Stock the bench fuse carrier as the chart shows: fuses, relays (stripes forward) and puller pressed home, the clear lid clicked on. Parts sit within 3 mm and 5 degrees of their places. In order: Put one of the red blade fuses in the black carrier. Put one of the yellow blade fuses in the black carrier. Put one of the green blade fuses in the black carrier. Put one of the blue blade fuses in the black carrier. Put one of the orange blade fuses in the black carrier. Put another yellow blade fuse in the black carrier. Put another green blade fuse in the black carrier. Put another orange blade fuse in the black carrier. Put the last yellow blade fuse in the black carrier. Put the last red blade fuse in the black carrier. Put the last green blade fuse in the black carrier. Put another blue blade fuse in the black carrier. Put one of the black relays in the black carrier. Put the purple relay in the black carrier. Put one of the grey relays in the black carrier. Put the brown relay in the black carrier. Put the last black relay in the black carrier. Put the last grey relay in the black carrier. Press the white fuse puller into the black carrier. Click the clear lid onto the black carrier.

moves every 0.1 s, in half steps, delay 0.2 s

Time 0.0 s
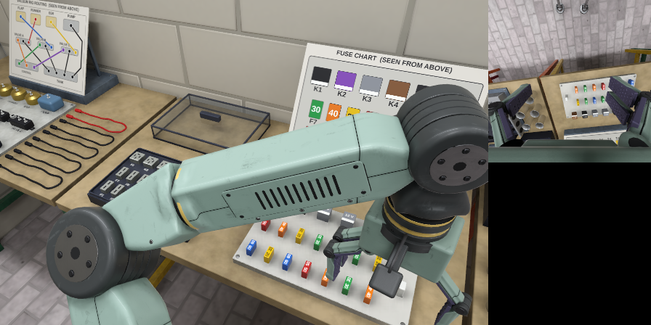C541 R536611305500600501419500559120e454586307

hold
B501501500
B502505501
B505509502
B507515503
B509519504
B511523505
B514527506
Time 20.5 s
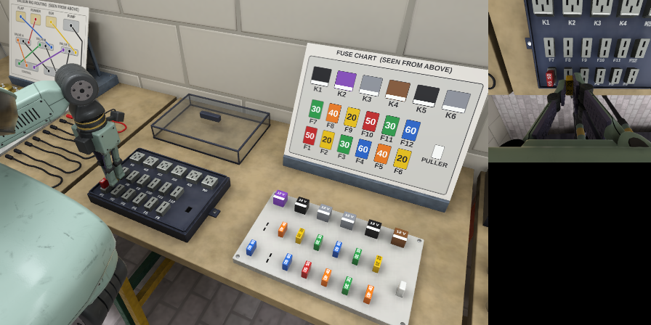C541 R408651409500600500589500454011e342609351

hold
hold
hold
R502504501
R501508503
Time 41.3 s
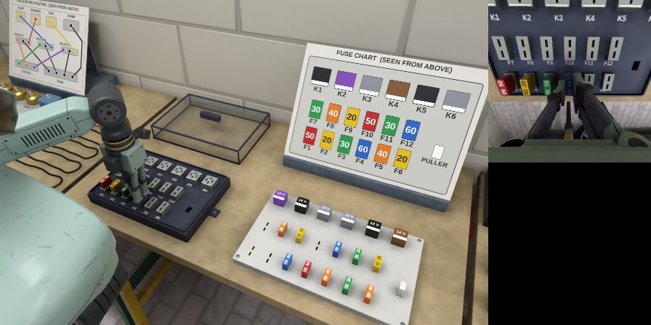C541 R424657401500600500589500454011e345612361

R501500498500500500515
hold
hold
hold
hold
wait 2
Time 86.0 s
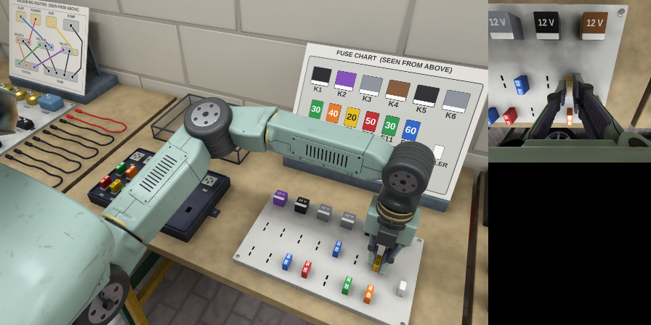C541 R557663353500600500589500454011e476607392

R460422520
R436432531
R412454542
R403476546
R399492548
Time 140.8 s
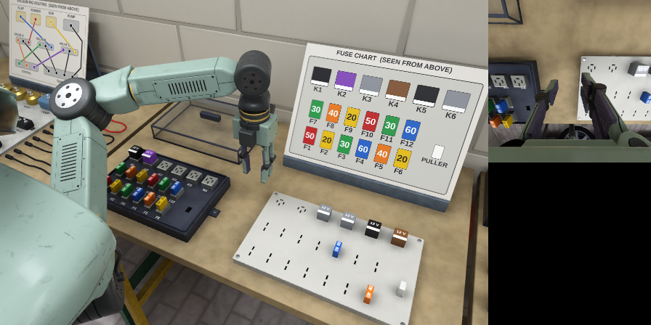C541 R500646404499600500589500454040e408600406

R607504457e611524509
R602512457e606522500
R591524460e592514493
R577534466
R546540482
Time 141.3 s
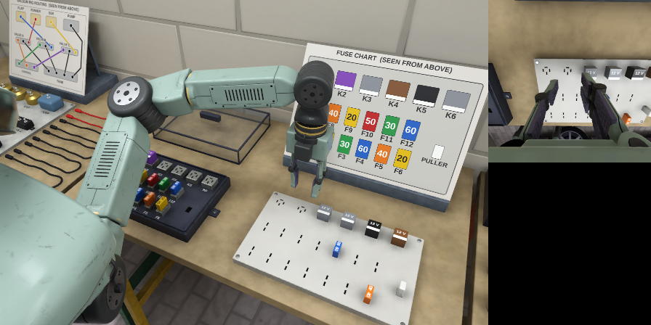C541 R527647392499600500589500455040e437601407

R523542492
R507530499
R502516501
R500506500
hold
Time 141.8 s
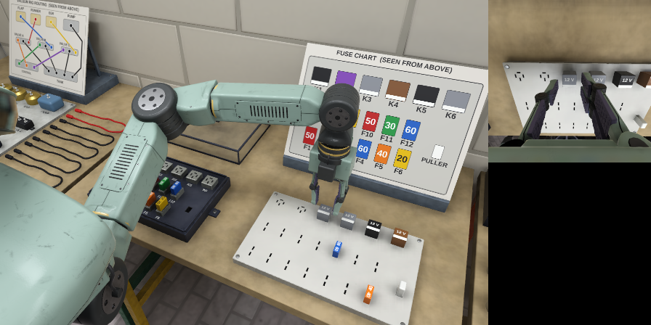C541 R536656388500600500589500454040e448605406

hold
R499514502
R497526501
R498532499
R500528500500500500460
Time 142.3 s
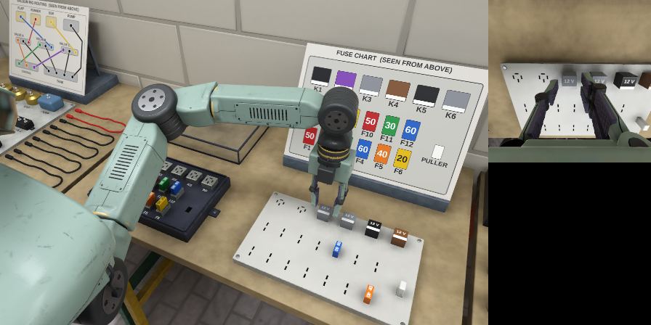C541 R536658388500600500589500454040e448606406

R500520500
R500512500
hold
hold
R500490500
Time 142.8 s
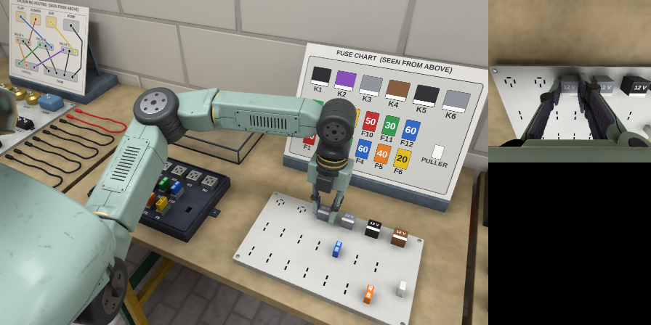C541 R536664388500600500589500454028e448608407

R500474500
R495446502
R486428504
R464422517
R438432526
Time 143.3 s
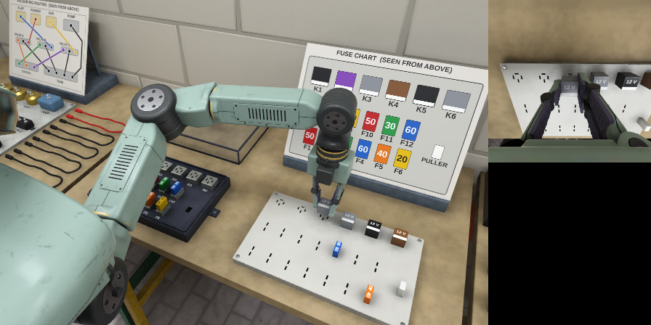C541 R535656388500600500589500454027e448606406

R416452535
R404472540e408498510
R400490542
R400498544
R400500544
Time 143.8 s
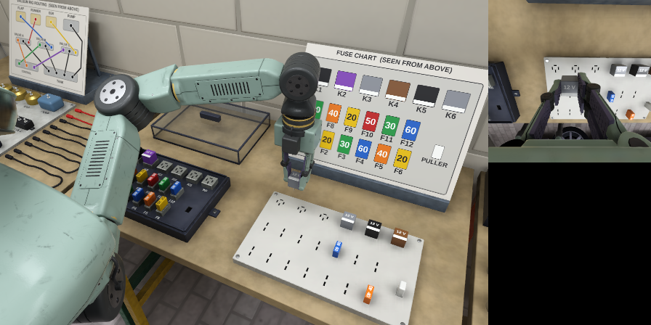C541 R519643395501600500589499455027e431600407

R398500543
R398502543
R400502542
R398500543e412528483
R399500541e416522475
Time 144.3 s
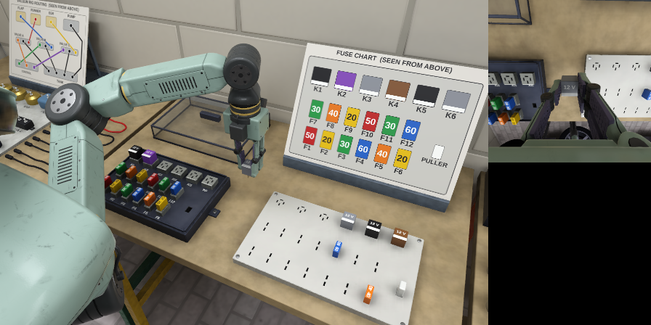C541 R490643408501600500589499454027e405603406

R399500541e413496458
R400500542e419488452
R400500542
R400502542e430502453
R402504543e435492447
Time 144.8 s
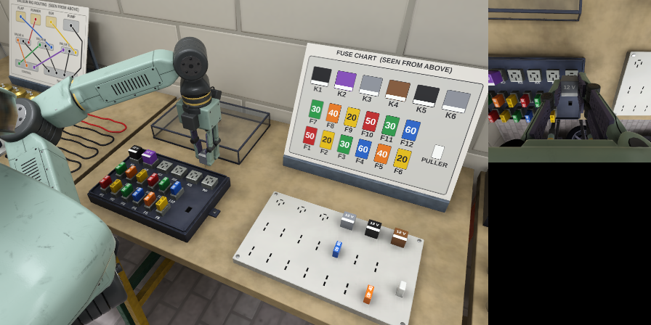C541 R464643419500600500589500454027e381606398

R403508541e442500451
R412518537
R429528530
R455534521e474508477
R476536512e483490477
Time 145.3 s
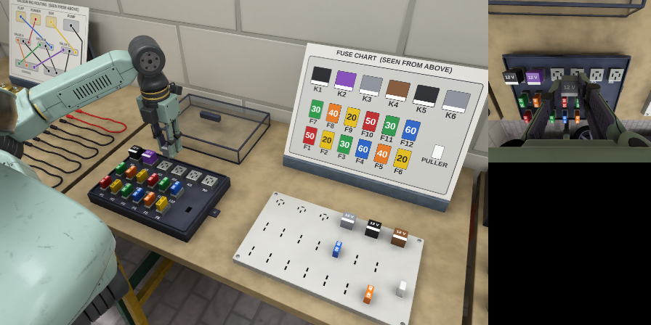C541 R439645429500600499589499454027e365608387

R492524502e493488487
R498514499e495496493
R500506500
hold
R500500500
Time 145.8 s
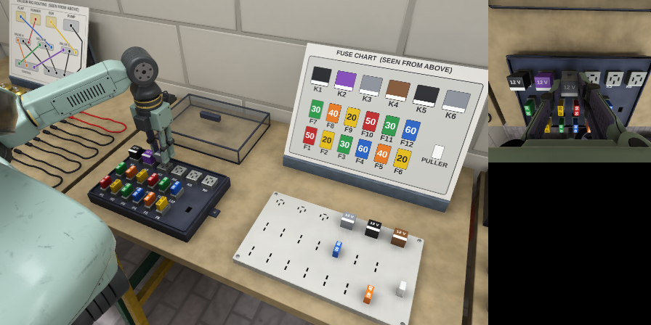C541 R435652431500600500589500454027e361608383

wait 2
R500504500
R500508500
R500512500
R500514500
R500518500
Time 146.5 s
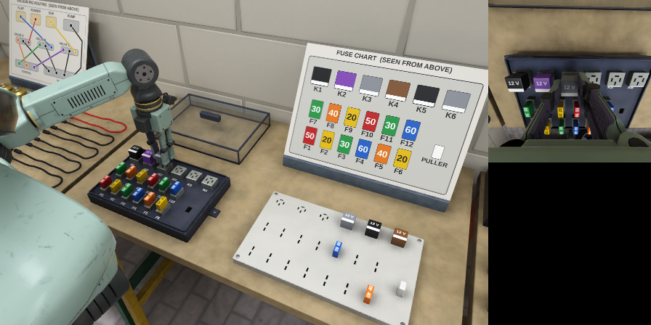C541 R435653431500600500589500454027e361608383

R500522500
R500526500
R500528500
R500526500
R500520500
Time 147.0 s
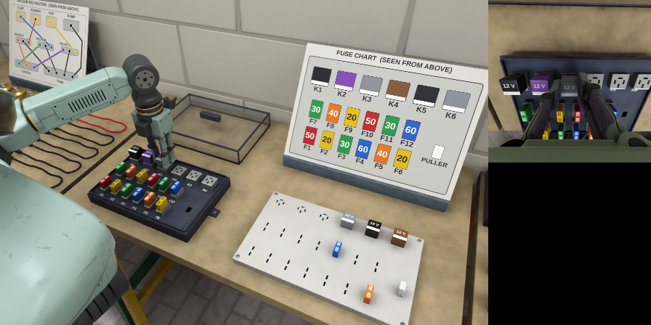C541 R434657431500600500589500454027e360610383

R500512500
R500502500
R500500500
hold
hold
R500500500500500500510
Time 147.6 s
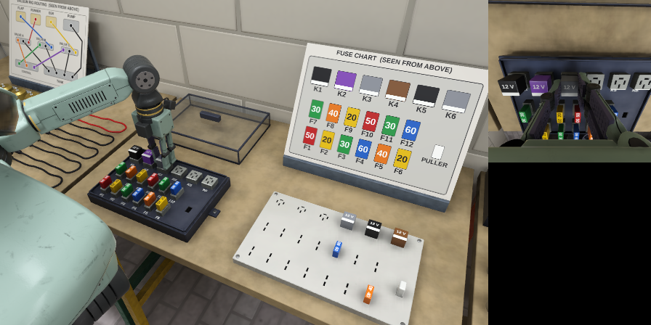C541 R434657431500600500589500454027e360610383

R500500500500500500508
hold
hold
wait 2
R500488500
R503474499
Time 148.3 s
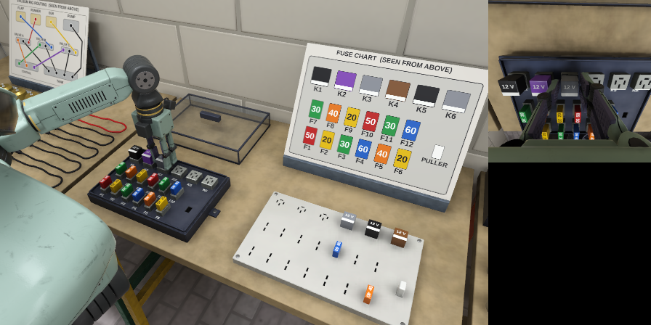C541 R434657431500600500589500454035e360610383

R512460495
R525454491500500500505
R553460476
R581476464
R600488456
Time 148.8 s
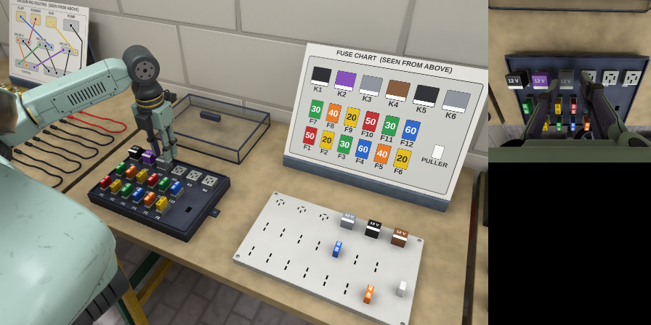C541 R437649430500600500589500454036e362606383

R603494455
R601498454
R604500453e571498549
R603500455e575514556
R600502456e579504547
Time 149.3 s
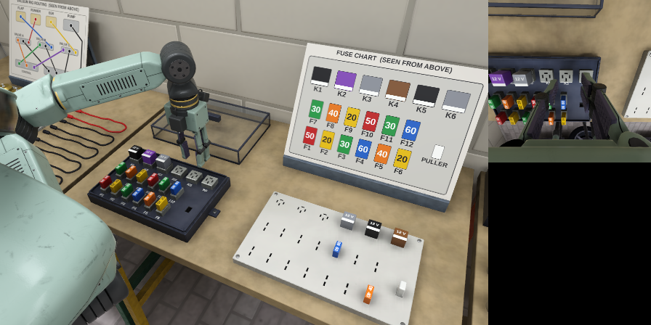C541 R461646419500600500589500454040e377598391

R601500454e587492537
R601500454e594510541
R603500455e600514537
R602502457
R603500455
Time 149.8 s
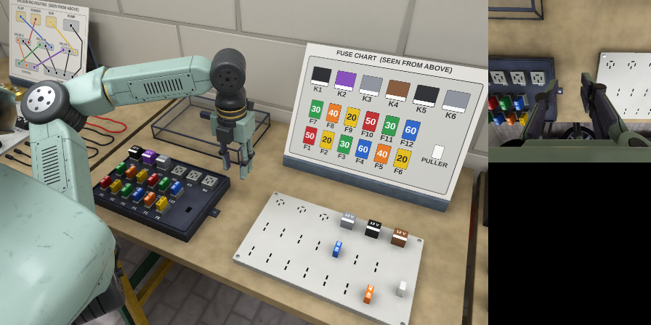C541 R488645407500600500589500455040e399599403

R604500453
R600500456e604508508
R600500456e609526508
R600500456
R603502455
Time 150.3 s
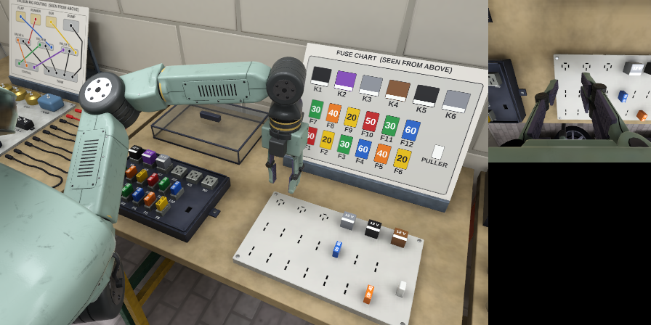C541 R515646395500600500589500455040e427599407

R603500455
R603500455
R603500455
R603500455
R600506458
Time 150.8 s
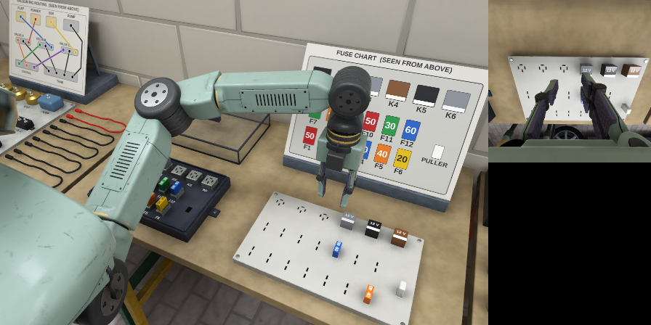C541 R541646383499600500589500455040e455600402

R597512459
R589524461
R572534471
R545542483
R522540493501500498500
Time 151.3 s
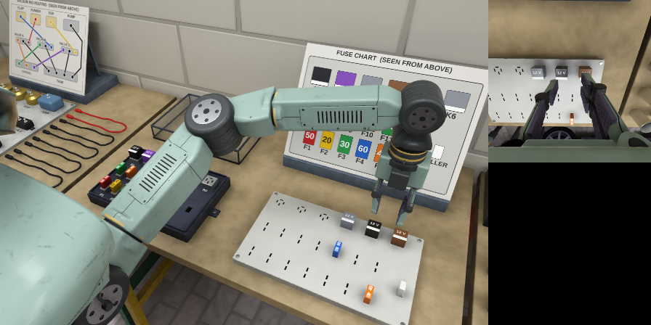C541 R565647372499600500589500455040e480603388

R507528499
R502514501
R499506502
R499504502
hold
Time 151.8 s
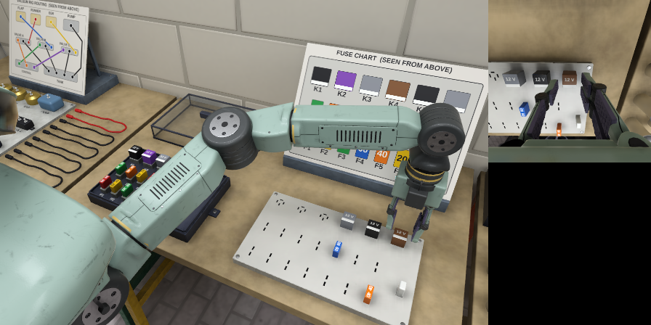C541 R573656368500600500589500454040e486608384

hold
hold
R500512500
R501524498
R500532500
R500530500500500500460
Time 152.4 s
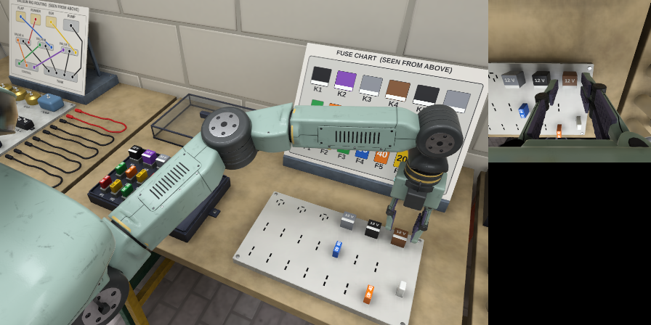C541 R573657368500600500589500454040e485608385

R498520499
R500510500
hold
hold
hold
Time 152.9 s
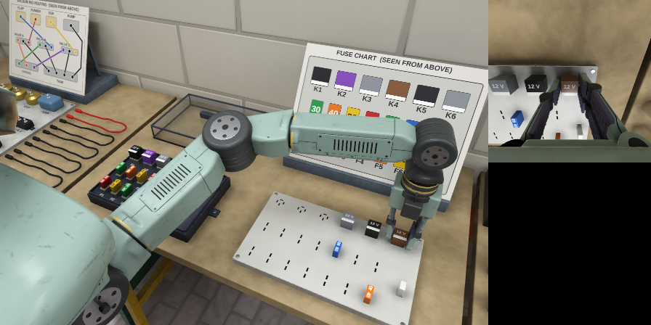C541 R573663368500600500589500454030e485611386

R500488500
R500472500
R495444502
R483424507
R458422519
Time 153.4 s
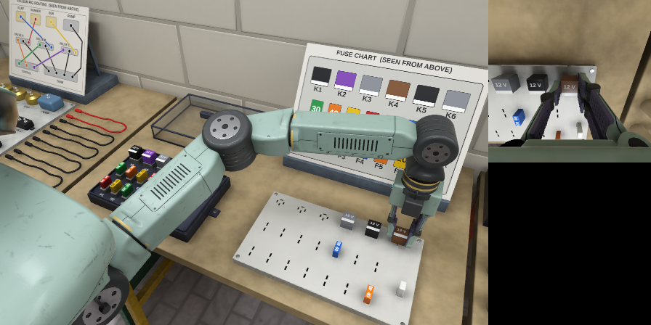C541 R573661368500600500589500455027e485610386

R431432531
R410454541
R400476542e409486556
R397492545
R394500546
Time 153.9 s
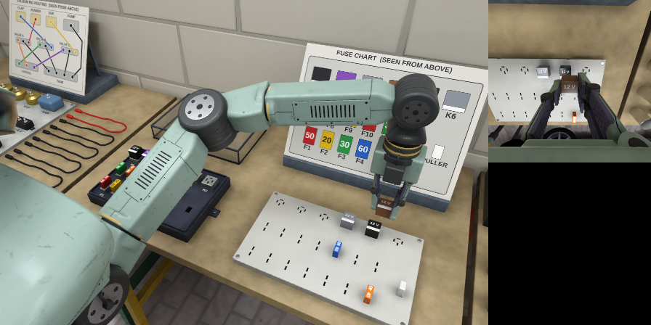C541 R563645373501600501589499455027e473600392

R394502546
R394500546
R394500546
R393502547
R393502547
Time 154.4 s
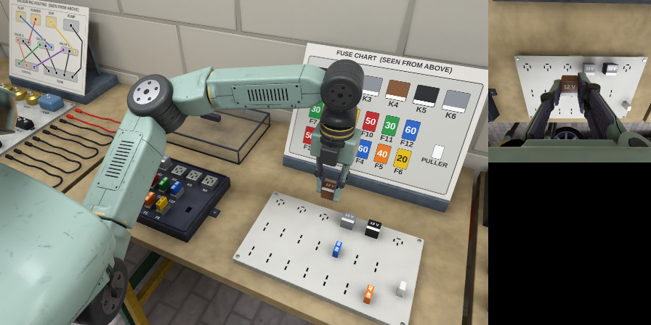C541 R533643386501600501589499455027e446599404

R397500545e400516510
R397500545
R393502547
R396502547
R396500547
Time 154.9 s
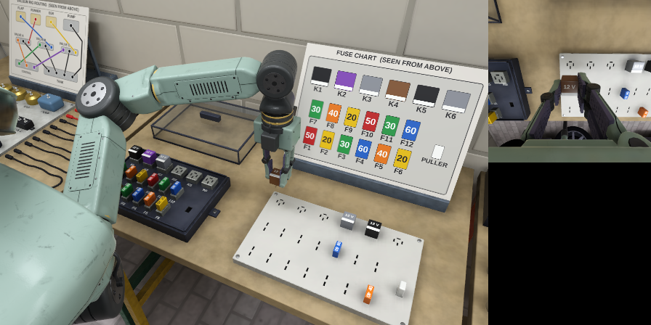C541 R509643397501600500589500454027e418601408

R394500546
R394500546
R397500545e408500460
R399502546e415496455
R397504545
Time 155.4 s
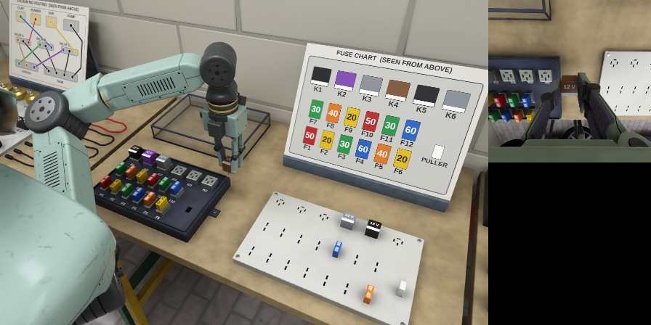C541 R478643411501600500589500455027e391606403

R397508545e423508452
R410518541e438494451
R422526536
R449532523
R471536512
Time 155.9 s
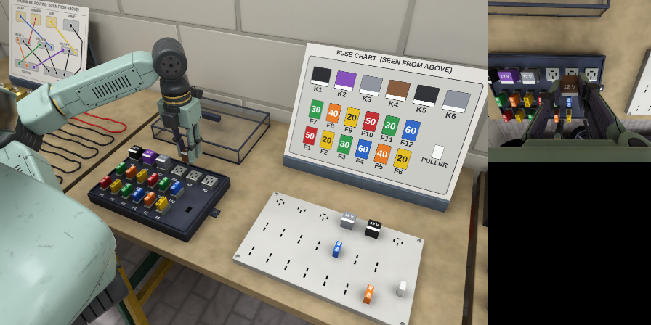C541 R455644422500600500589500455027e371607391

R491526504
R497514501
R500506500
R500504500
hold
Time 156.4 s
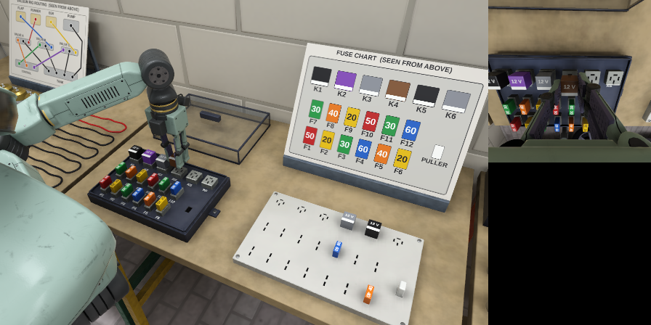C541 R445652426500600500589500454027e365610388

hold
hold
R500504500
R500508500
R500512500
R500514500
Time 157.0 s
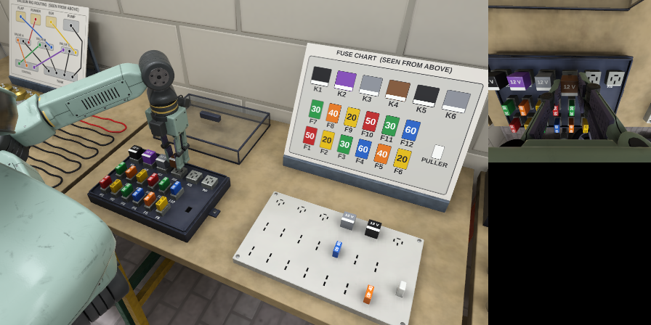C541 R445652426500600500589500454027e365611389

R501518498
R502522501
R502524501
R502526501
R501524503
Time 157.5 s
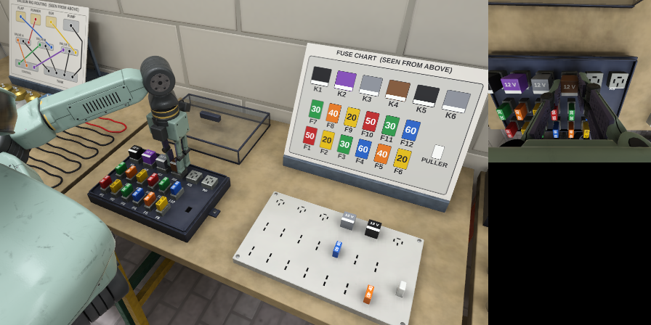C541 R445655426500600500589500455027e365612389

hold
R502510501
R502502501
R500500500
hold
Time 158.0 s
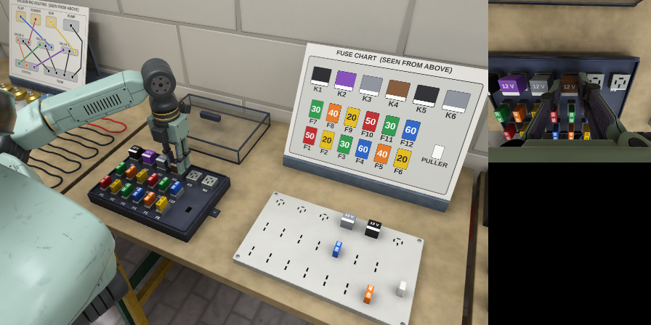C541 R445657426500600500589500455027e365613389

hold
R502500501500500500510
R502500501500500500508
hold
hold
hold
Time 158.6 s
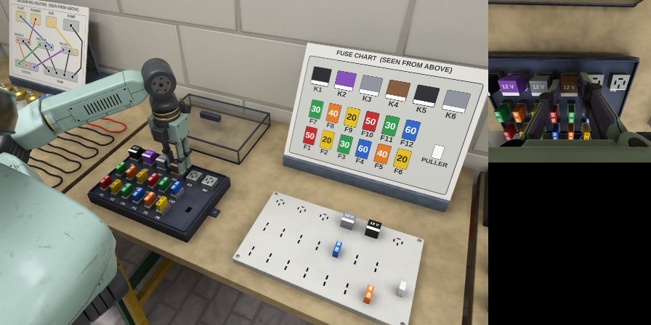C541 R445657426500600500589500455034e365613389

hold
R500488500
R500474500
R509458496
R524454490500500500505
R552462478
R580476465
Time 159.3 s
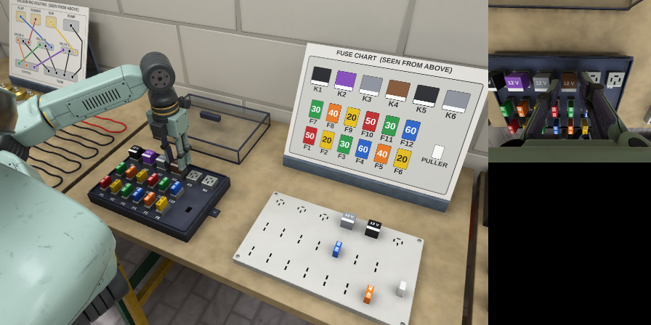C541 R446652426500600500589500455035e366610389

R597488459
R602494457
R603498455
R600500458
R600500458
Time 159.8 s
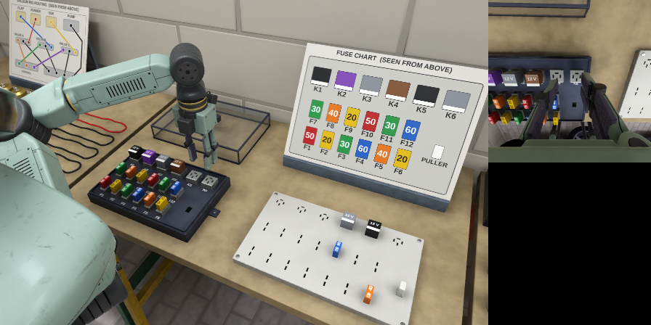C541 R463646418499600500589501455040e380602396

R600500456e588492531
R601502454e595516539
R602502457e599518535
R600500456
R600500456
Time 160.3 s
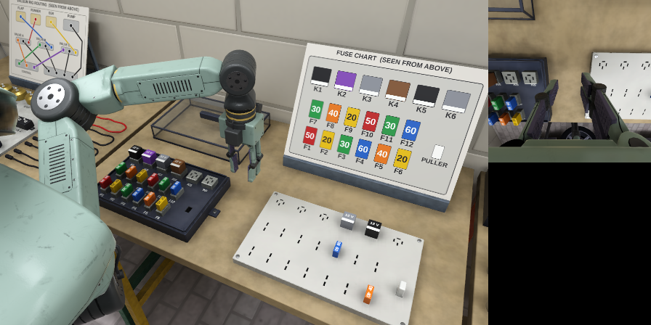C541 R492646405499600500589501455040e404599404

R602500457
R601500459e603500498
R602500457e608524501
R600500456e607526496
R603500455
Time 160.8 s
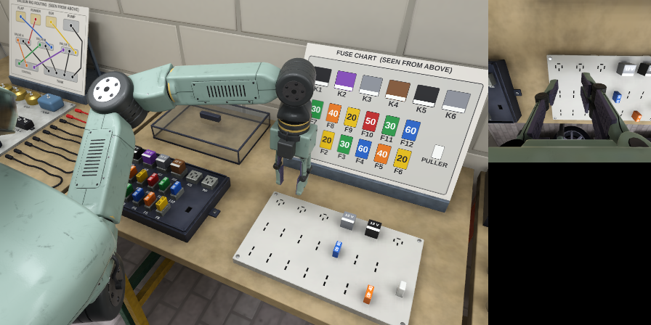C541 R516646395499600500589501455040e431598406

R600502456
R600506458
R596512460
R584524465
R570536471
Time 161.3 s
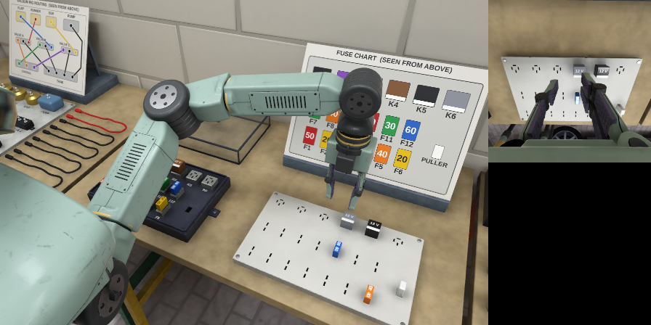C541 R546646381499600500589501455040e459601400

R545542483
R522538493
R506526501
R500516500
R500508500
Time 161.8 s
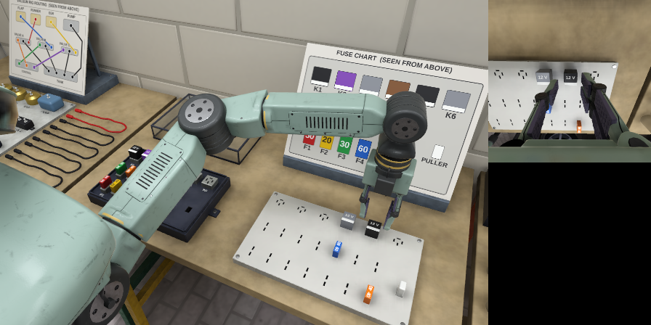C541 R561654375499600500589501455040e474606394

hold
hold
R500512500
R500526500
R500534500
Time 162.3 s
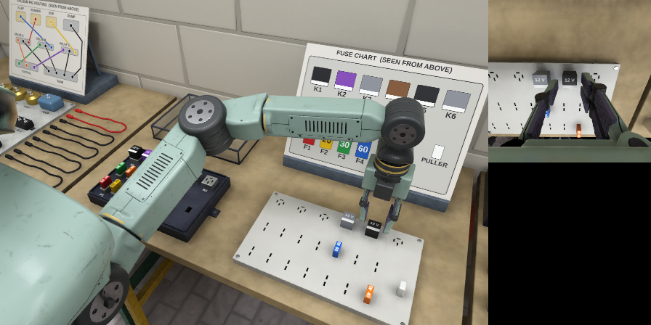C541 R561657375500600500589500455040e473607394

R500530500500500500460
R500520500
R498510499
hold
R500500500
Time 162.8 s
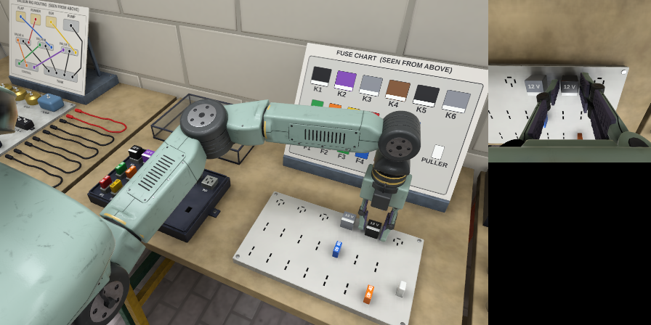C541 R561664375500600500589500455033e473610396

hold
hold
hold
hold
R500488500
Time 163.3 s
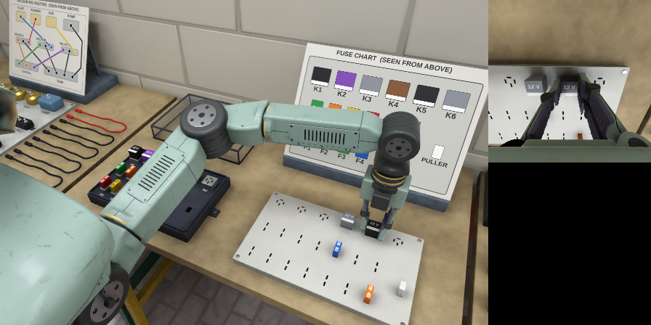C541 R561664375500600500589500455027e473610396

R500472500
R495444502
R486424506
R459422517
R433432528
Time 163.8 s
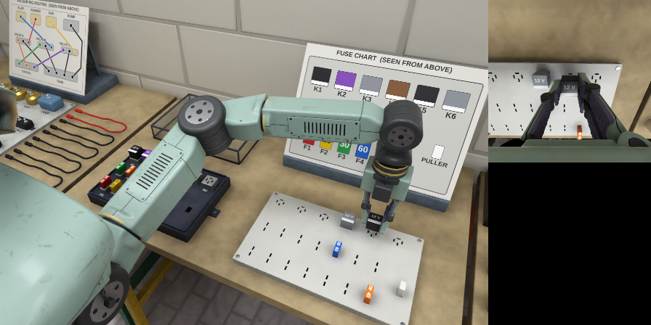C541 R560656375500600500589500455027e473607395

R411454539
R401474545e407492539
R395492544
R394500546
R394500546
